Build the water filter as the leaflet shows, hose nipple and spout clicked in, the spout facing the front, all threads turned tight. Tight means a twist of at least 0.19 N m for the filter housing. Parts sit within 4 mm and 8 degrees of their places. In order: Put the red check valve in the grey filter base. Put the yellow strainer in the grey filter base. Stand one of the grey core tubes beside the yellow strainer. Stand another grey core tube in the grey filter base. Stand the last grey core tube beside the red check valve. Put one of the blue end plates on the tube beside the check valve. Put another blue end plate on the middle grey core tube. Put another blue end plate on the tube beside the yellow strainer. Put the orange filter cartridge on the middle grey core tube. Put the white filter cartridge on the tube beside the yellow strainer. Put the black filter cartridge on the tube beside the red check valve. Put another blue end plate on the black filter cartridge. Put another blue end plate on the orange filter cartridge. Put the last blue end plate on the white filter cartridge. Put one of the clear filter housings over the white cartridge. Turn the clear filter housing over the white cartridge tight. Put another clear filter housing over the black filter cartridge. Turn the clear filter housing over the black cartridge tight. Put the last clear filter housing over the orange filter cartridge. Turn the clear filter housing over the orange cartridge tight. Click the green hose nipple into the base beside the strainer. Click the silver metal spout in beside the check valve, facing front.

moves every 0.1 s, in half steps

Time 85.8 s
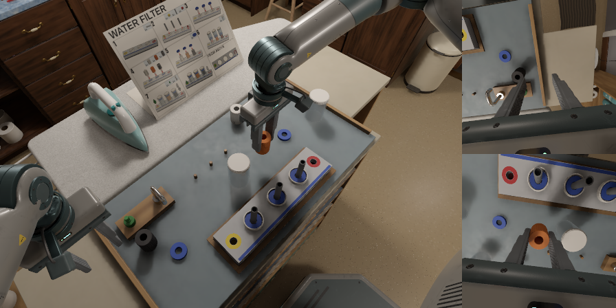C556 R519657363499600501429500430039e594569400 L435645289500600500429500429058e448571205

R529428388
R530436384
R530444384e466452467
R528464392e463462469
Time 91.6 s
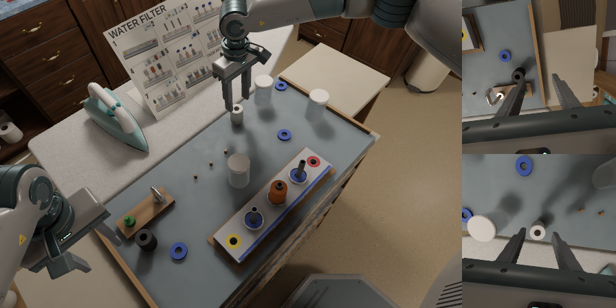C556 R502663405500600499429500430058e586580398 L435645290500600500429500429058e448571205

hold
hold
R502500501
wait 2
R502518501
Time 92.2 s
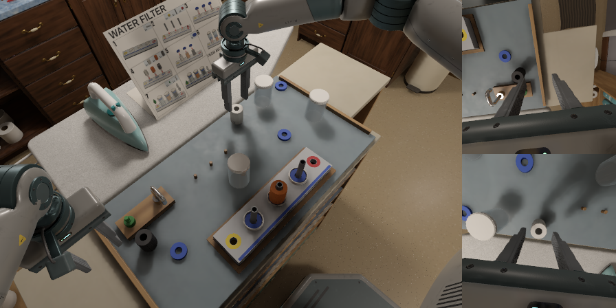C556 R501664406500600500429500430058e586581398 L435645289500600500429500429058e448571205

R504536501
R504556501
R504562501
R502556501
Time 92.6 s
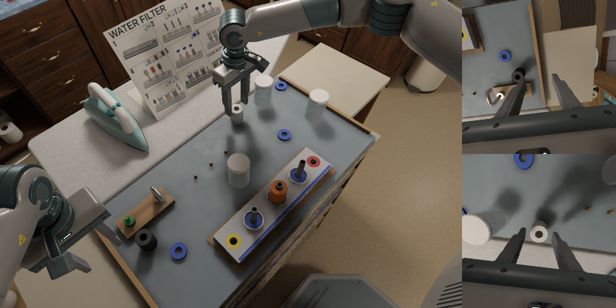C556 R501671406500600500429500430058e585585398 L435645289500600500429500429058e448571205

R502544499
R502528501
R504516499
hold
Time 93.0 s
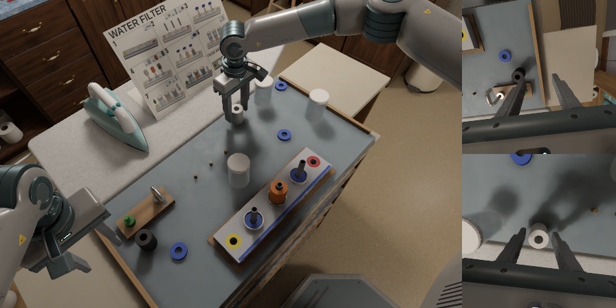C556 R501677406500600500429500430058e584589397 L435645289500600500429500429058e448571205

hold
hold
R502498501500500500476
hold
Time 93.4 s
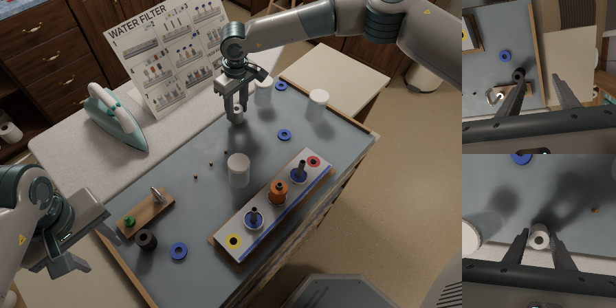C556 R501677406500600500429500430040e584589398 L435645289500600500429500429058e448571205

hold
hold
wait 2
R503480497
R505458489
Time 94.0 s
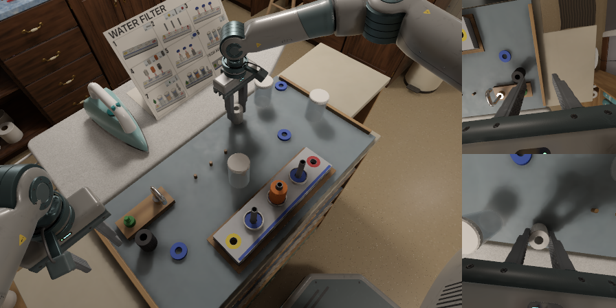C556 R501676406500600500429500430040e584589397 L435645290500600500429500429058e448571205

R507434469
R509418444
R511414418
R512416397e505440495
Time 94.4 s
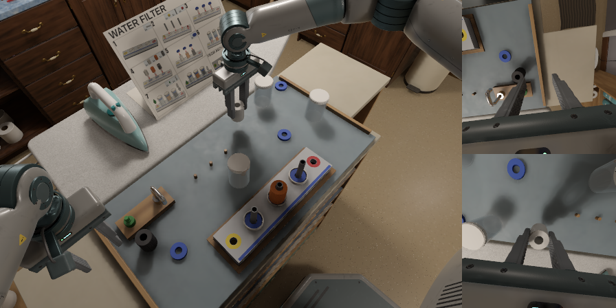C556 R502664397500600501429500430040e586581398 L435645289500600500429500429058e448571205

R514424383e502442492
R516432376e497444489
R518440370
R517446366
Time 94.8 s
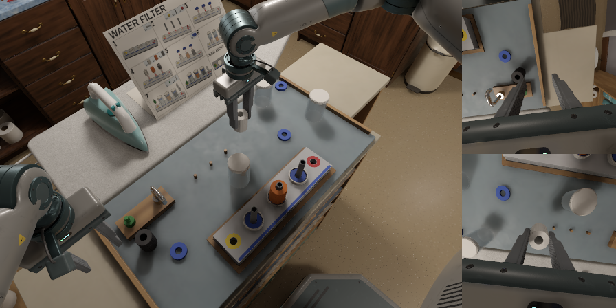C556 R504654378500600501429500430040e587572397 L435645289500600500429500429058e448571205

R517450364
R518456362
R518460362
R517464359e460462464
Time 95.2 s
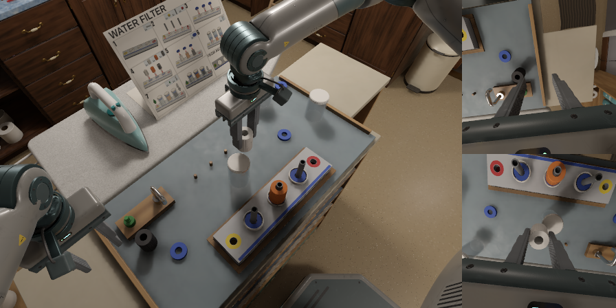C556 R506648359500600501429500430040e583565393 L435645289500600500429500429058e448571205

R517468359
R517474359
R517482357
R517490359
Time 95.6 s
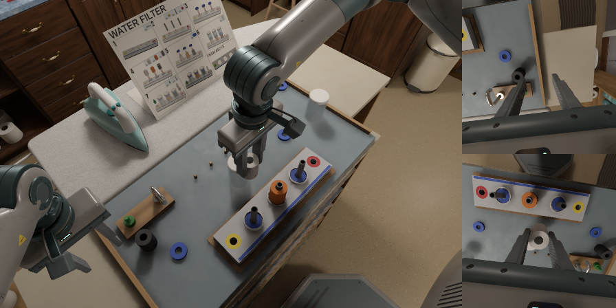C556 R509644337500600501429501430040e576559386 L435645289500600500429500429058e448571205

R517502372
R516514392e448494454
R511524422
R509528453
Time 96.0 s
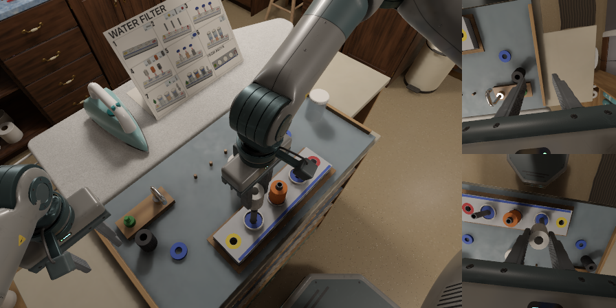C556 R511646318500600501429501430040e568557379 L435645289500600500429500429058e448571206

R506522477
hold
hold
hold
hold
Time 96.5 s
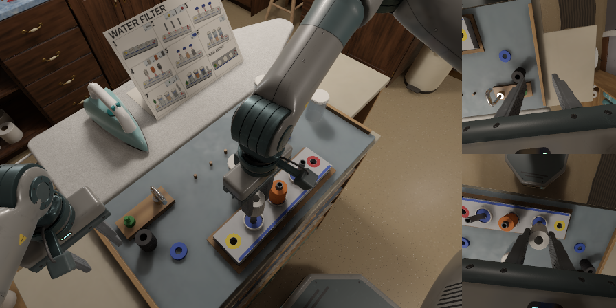C556 R511648316500600500429500430040e566559378 L435645290500600500429500429058e448571206

R502500501
R502502501
R502508501
R502512501
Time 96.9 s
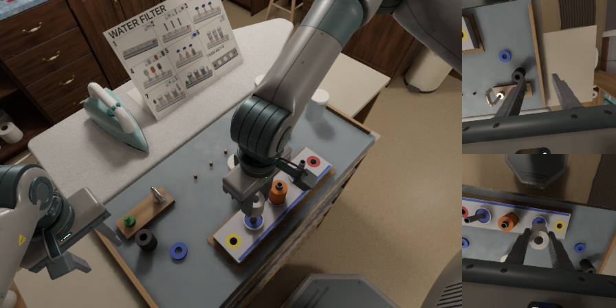C556 R511649316500600500429500430040e566559378 L435645289500600500429500429058e448571205

R504516501
R504522501
R504536499
R502548499
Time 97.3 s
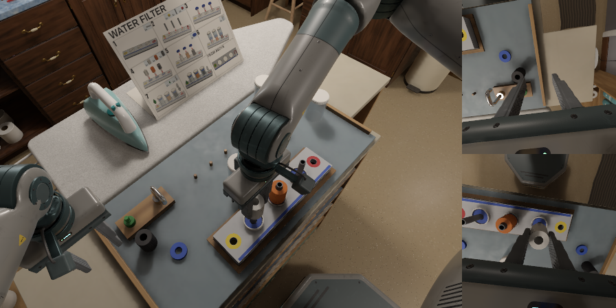C556 R511652316500600500429500430040e565561378 L435645289500600500429500429058e448571205

R502558499
R502562501
R502556501499500502500
R502546501
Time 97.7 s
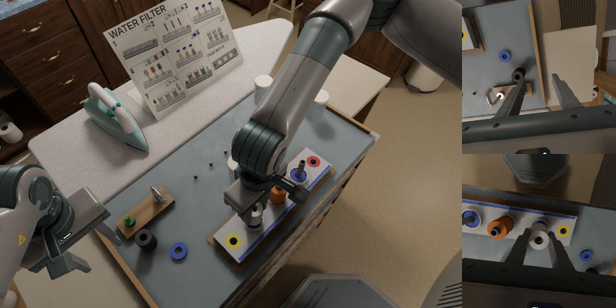C556 R511663316500600500429500430040e563568378 L435645289500600500429500429058e448571205

R504532499
R504518499
R504508499
hold
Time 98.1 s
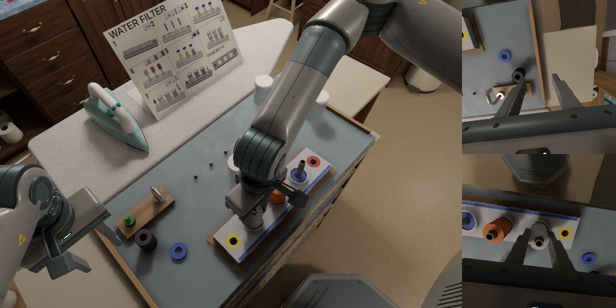C556 R511666316500600500429500430040e563570378 L435645289500600500429500429058e448571205

R502500501
hold
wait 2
R502498499500500500512
hold
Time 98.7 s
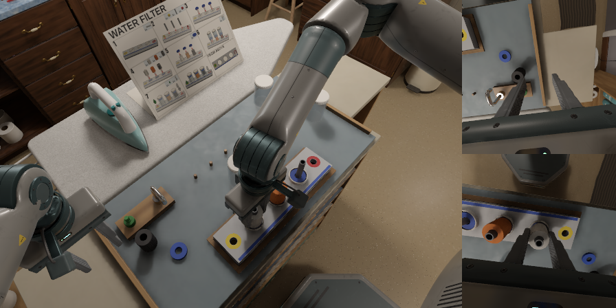C556 R511666316500600500429500430053e563571378 L435645289500600500429500429058e448571205

hold
hold
R504496501 L504496501
R504480501e501484496 L510492509
R504456501 L517490519
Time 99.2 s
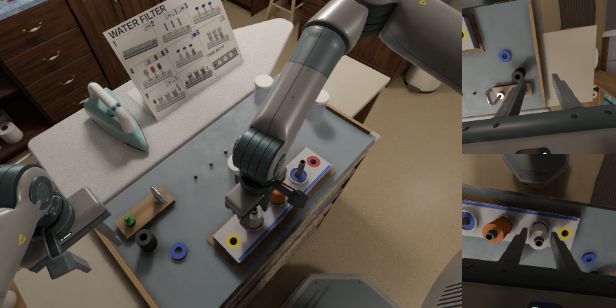C556 R511666316500600500429500430052e563570378 L435645290500600500429500429058e448571206

R504424501500502500500 L529504537
R507402506500506500500 L540528551
R511396534500518500500 L548554559e494512565
R520406570500530500506 L547570561e494520567
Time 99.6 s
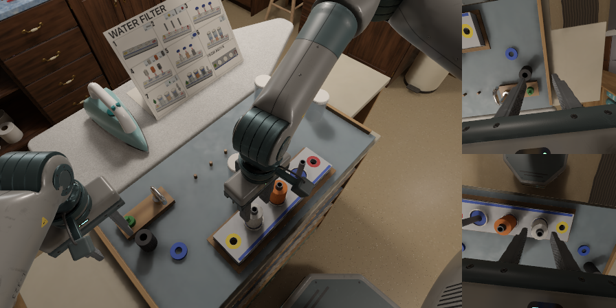C556 R511653318500600500427500432052e566562379 L440648296500600500429500429058e447571212

R529428604500538500500 L541576553e495524563
R534448624500542500500 L534574543
R537466633500544500500 L523560527
R538478637500544500500e594496558 L515544514
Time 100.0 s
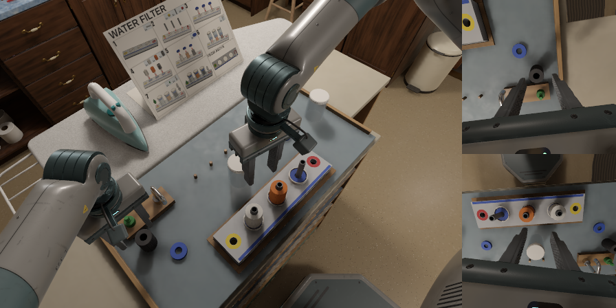C556 R515643335500600500414500449059e580556388 L445660304500600499429499429058e447575221

R538488639500546500500e593500553 L507526504
R540494640500546500500 L504512501
R540498640500544500500
R539502642500544500500
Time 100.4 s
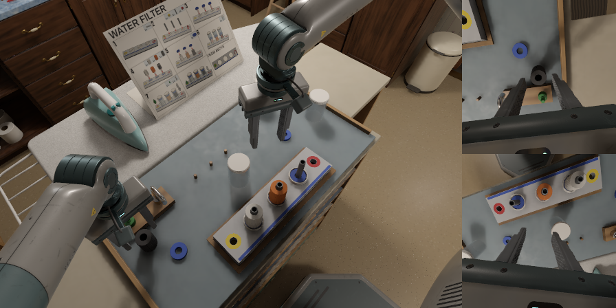C556 R521642357500600499404500472058e595557396 L446664305500600500429500429058e446577222

R539506642502544501500
R539508642502544501500e569516530
R540512640502544499500
R538512639500546500500
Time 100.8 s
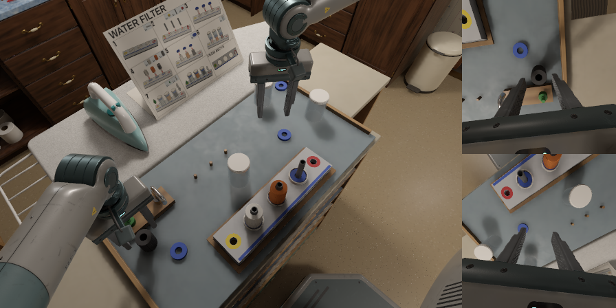C556 R526643380499600500400499495058e607559402 L446664305500600500429500429058e446577222

R538518639500546500500
R538520639502546501500
R538524639502544501500
R538528637502544501500e527528514
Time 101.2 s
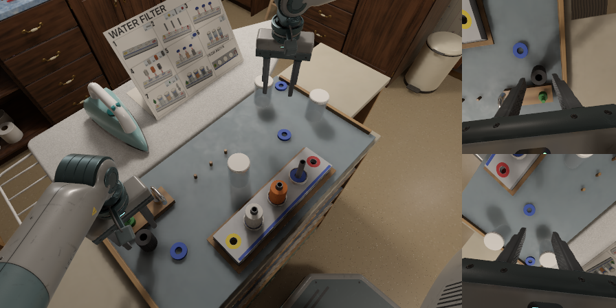C556 R531646402500600499402500520058e615564406 L446664305500600500429500429058e446577222

R538530637502544501500e520528512
R537534635502544501500
R537542633502544501500
R534550630502544501500 L502498499
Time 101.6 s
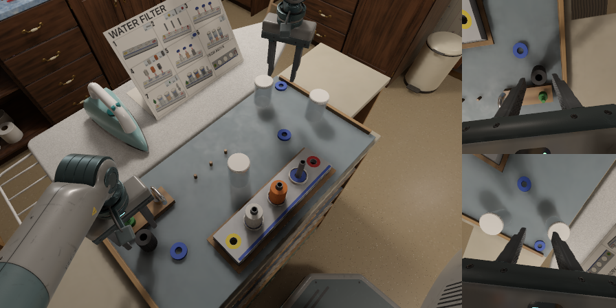C556 R535651421500600499408500540058e619568408 L446664305500600500429500429058e446576222

R532564621502544501500
R530578608502544499500
R523590575502536499500
R513592543502526501500
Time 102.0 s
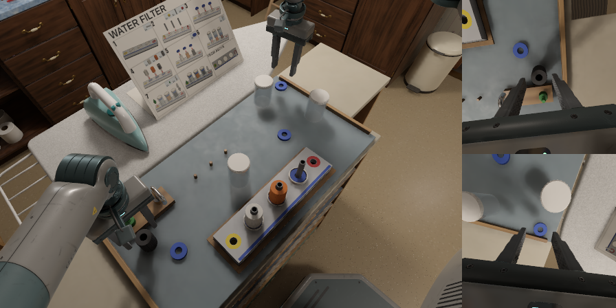C556 R540663441500600499422500563058e618577409 L446664305500600500429500429058e446576222

R506580516
R503560505502506501500
R500534500e482516497
R501516498e484508498
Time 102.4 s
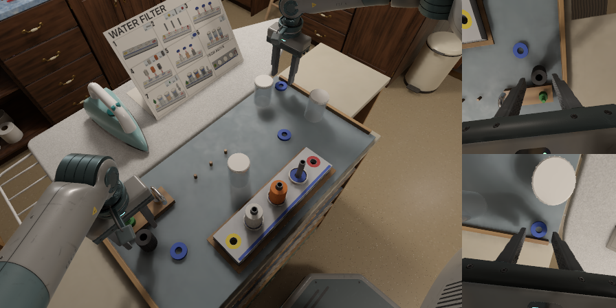C556 R541674444500600500426500567058e616583409 L446664305500600500429500429058e446576222

hold
hold
hold
L502516501
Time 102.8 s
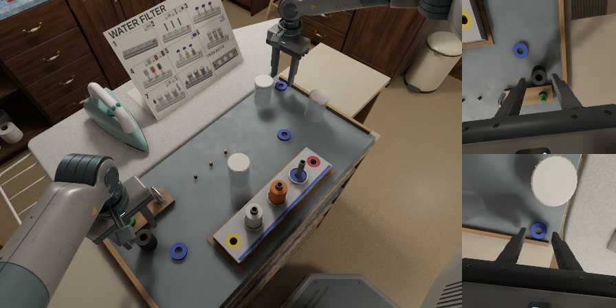C556 R541675443500600500426500567058e616583409 L446664305500600500429500429058e446576222

L502536501
L502556501
L502564499
L501556498
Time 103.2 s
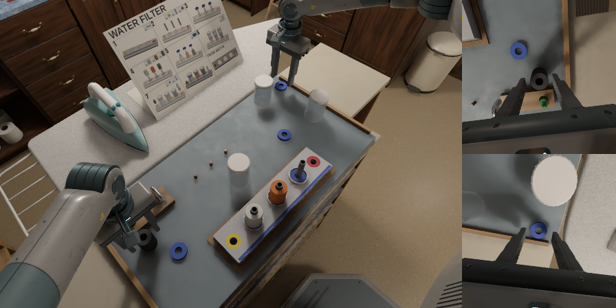C556 R541675444500600500426500567058e616583409 L446672305500600500429500429058e446580223

L501542498
L502526499
L502514499
hold
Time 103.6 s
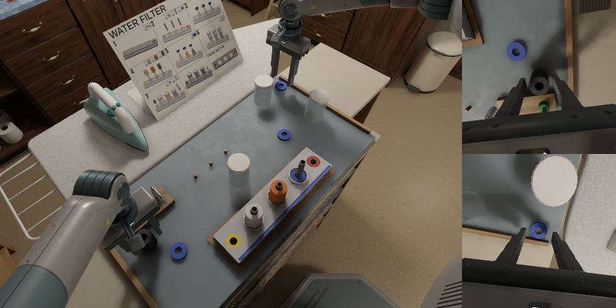C556 R541675443500600500426500567058e616583409 L446677305500600500429500429058e446583224

hold
hold
L502500499502500501475
hold
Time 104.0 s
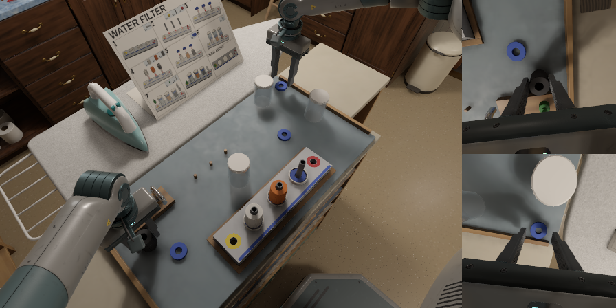C556 R541675444500600500426500567058e616583409 L446677305500600500429500429038e446583224

hold
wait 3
L508480502
L517462505e503478513
L539442515
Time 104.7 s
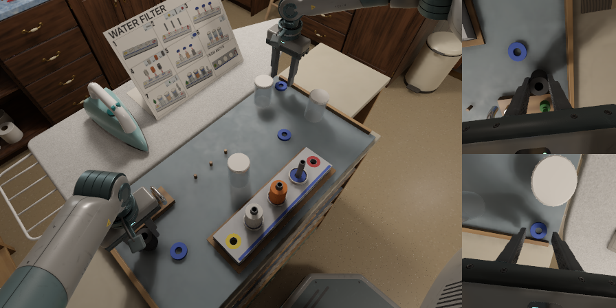C556 R540675443500600500426500567058e616583409 L446675306500600500429500429038e446582223

L566432525
L592430536
R502498499 L608432543
L618438548e515460573
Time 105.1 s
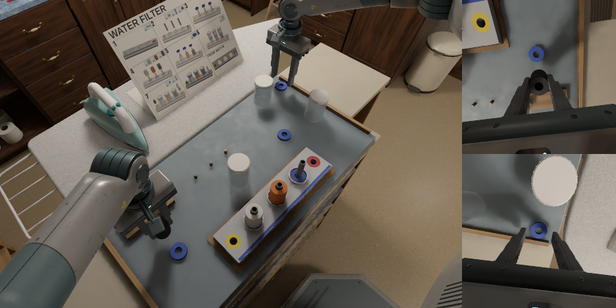C556 R541675443500600500426500567058e616583409 L458665311499600501429500429038e447576228

L623442549e519458580
L628446548
L630450549
L630454549
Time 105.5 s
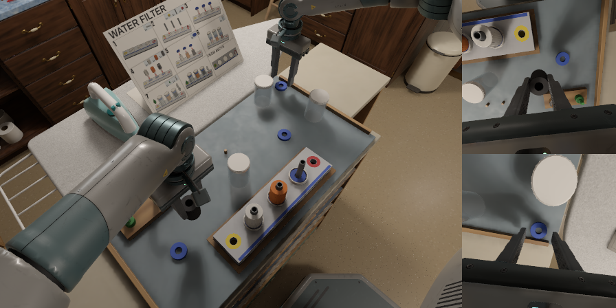C556 R541675444500600500426500567058e616583409 L477656319499600500429500429038e450569240

L629456551e536466600
L631458551e542464601
L631462551e548464603
L631464551
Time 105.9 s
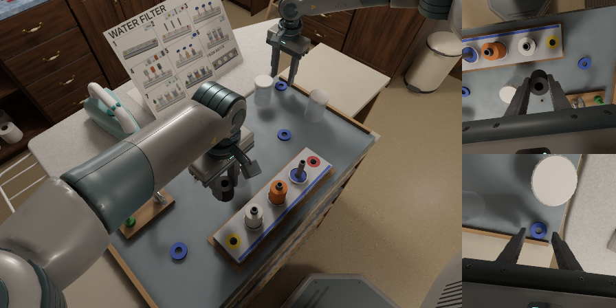C556 R541675444500600500426500567058e616583409 L497650328499600500429500429038e456563256

L631466551
L633470550
L633474552
L633480552e577484605
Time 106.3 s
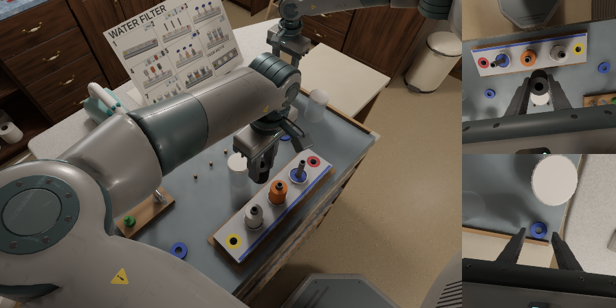C556 R541675444500600500426500567058e616583409 L518645337499600500429500429038e465559273

L631486551e582486602
L621498544e578494592
L606508538e569504580
L575518527e548512557
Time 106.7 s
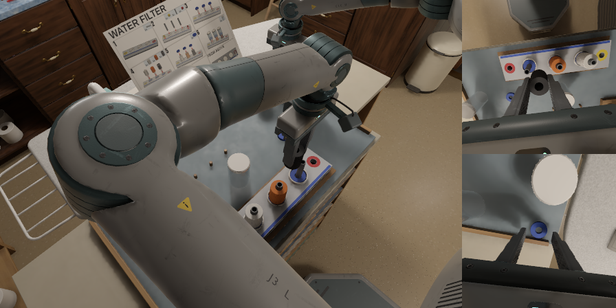C556 R541675444500600500426500567058e616583409 L537644345499600500429499429038e477557288

L548522515
L523518506
hold
hold
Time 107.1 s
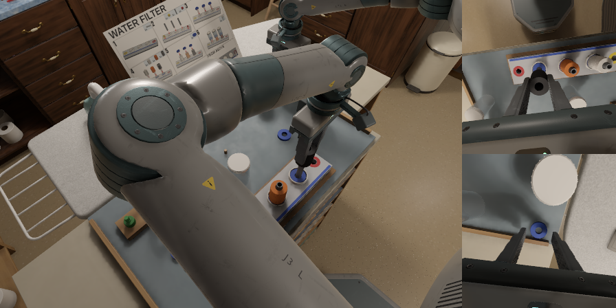C556 R541675444500600500426500567058e616583409 L543647347500600500429500429038e481559293

hold
hold
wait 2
L497498495
hold
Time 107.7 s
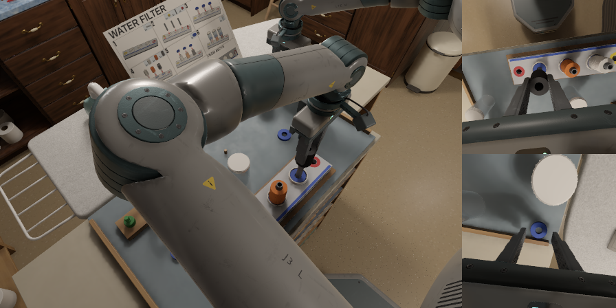C556 R541675444500600500426500567058e616583409 L543648347500600500429500429038e481559293

L497498495
hold
L499498496
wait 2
L499500496
L499504496
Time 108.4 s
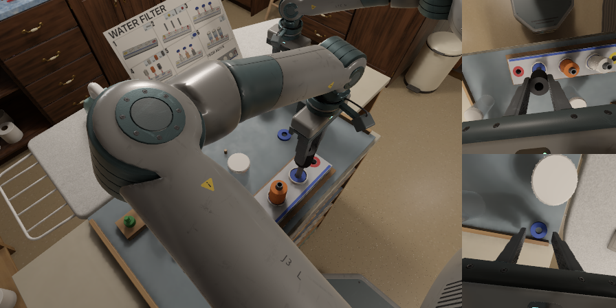C556 R541675444500600500426500567058e616583409 L543648347500600500429500429038e481559293

L501508496
L501512496
L501518496
L501524496
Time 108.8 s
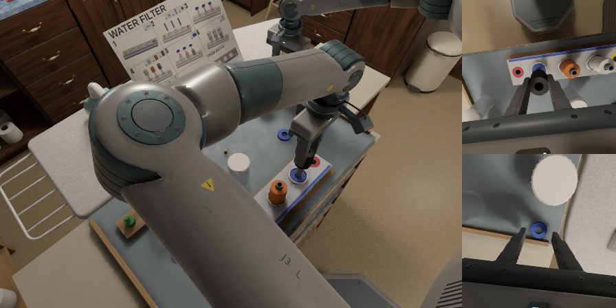C556 R541675444500600500426500567058e616583409 L543650347500600500429500429038e481560293

L499536498
L499548498
L499558498
L501562496
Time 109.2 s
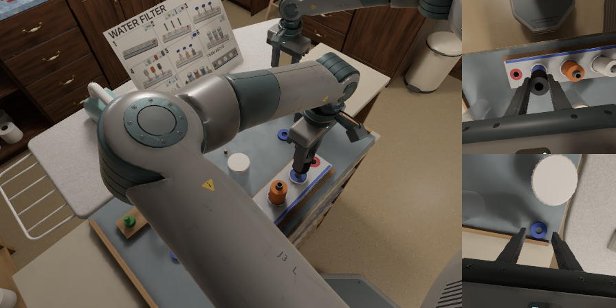C556 R541675444500600500426500567058e616583409 L543657347500600500429500429038e481564295

L501556496
L501546496
L501532498
L499520498
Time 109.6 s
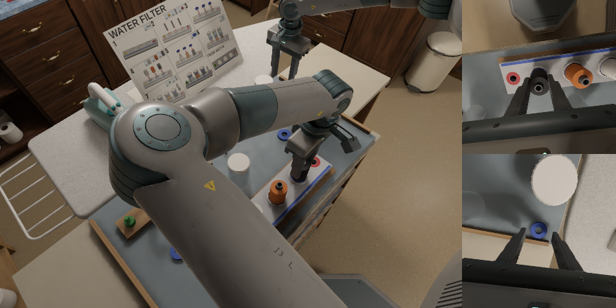C556 R541675444500600500426500567058e616583409 L543665347500600500429500429038e480570296

hold
hold
hold
hold
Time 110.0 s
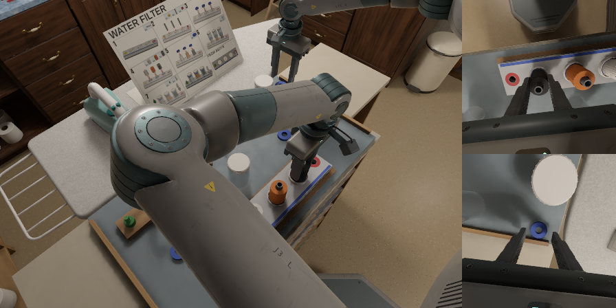C556 R541675444500600500426500567058e616583409 L543666347500600500429500429038e480571296

L501500496500500500514
hold
hold
hold
L501494498
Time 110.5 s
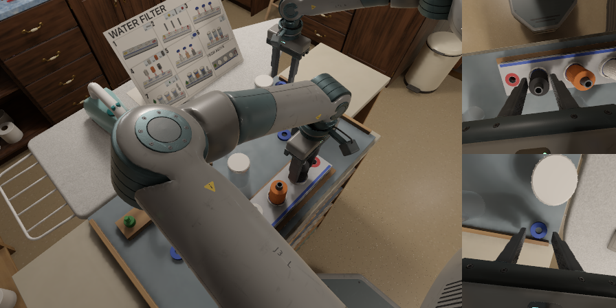C556 R541675444500600500426500567058e616583409 L543666347500600500429500429052e480571296

L501478498
L499456498e504472495
L499426498e503454488
L494406492e498442479
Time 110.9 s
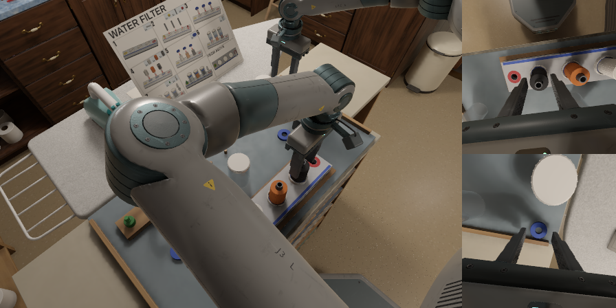C556 R541675444500600500426500567058e616583409 L543661347500600500429500429052e481567296

L471402479
L440416460500500500507
L412446444
L392472434
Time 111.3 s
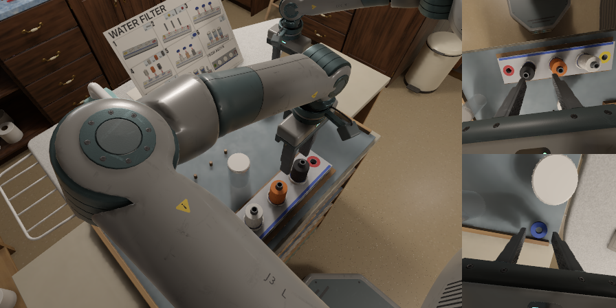C556 R541675444500600500426500567058e616583409 L536648343500600501429500429059e475559287

L383498428e419508396
L379514427e422516393
L381524427e426524392
L383530428e431532391
